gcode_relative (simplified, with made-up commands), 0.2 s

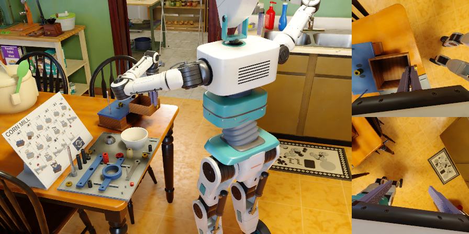R 364 -355 1215, 0 0 -100, 0 -100 0, 128. L 446 212 919, 0 0 -100, -84 -54 0, 5. Base. Camera -1011 911 1732, 76 -43 -49, -51 -86 -3

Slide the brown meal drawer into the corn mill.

T2 G91 G1 X0.6 Y0.6 Z-23.5 A-0.1 B0.2 C-0.3 S0.1
